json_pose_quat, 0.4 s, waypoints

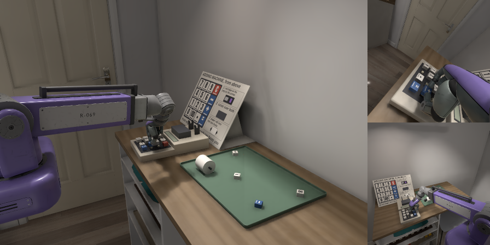R 519 262 56, -7 2 -100, 8 100 2, 0, tips 18 32 105, 18 61 105, 7 33 70, -8 29 64, -17 31 57. Base. Camera 163 -818 558, 40 85 -34, 90 -44 -4
{"arm": {"position": [0.519, 0.262, 0.056], "rotation": [0.037, -0.042, -0.998, -0.010], "gripper": 0.000, "thumb": [0.018, 0.032, 0.105], "index": [0.018, 0.061, 0.105], "middle": [0.007, 0.033, 0.070], "ring": [-0.008, 0.029, 0.064], "little": [-0.017, 0.031, 0.057]}, "base": [0.000, 0.000, 0.000]}

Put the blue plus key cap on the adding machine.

{"arm": {"position": [0.518, 0.262, 0.047], "rotation": [0.036, -0.042, -0.998, -0.010], "thumb": [0.018, 0.036, 0.102], "index": [0.019, 0.055, 0.102], "ring": [-0.009, 0.029, 0.063], "little": [-0.016, 0.031, 0.057]}}
